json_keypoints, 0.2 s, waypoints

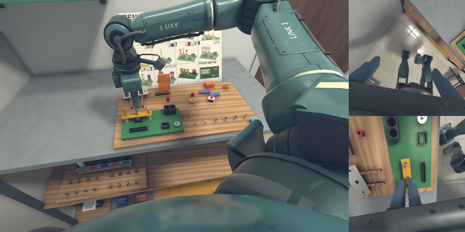R 460 -207 106, 0 0 -100, -92 40 0, 8. L 376 179 340, 0 0 -100, 0 -100 0, 110. Base. Head -40 46. Camera 91 -52 442, 53 -45 -72, -65 -76 0
{"right": {"points": [460.0, -206.9, 226.4, 472.9, -212.8, 106.5, 447.3, -201.5, 106.4]}, "left": {"points": [375.6, 179.1, 459.8, 375.7, 114.0, 339.9, 375.8, 244.0, 339.7]}, "base": [0.0, 0.0, 0.000], "head": [-0.702, 0.800]}

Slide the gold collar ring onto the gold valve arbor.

{"right": {"points": [460.6, -206.1, 225.8, 473.0, -211.8, 105.8, 448.5, -201.0, 105.8]}, "left": {"points": [375.8, 179.4, 460.3, 375.8, 114.2, 340.4, 375.9, 244.2, 340.2]}, "base": [-0.1, 0.0, 0.000], "head": [-0.694, 0.799]}
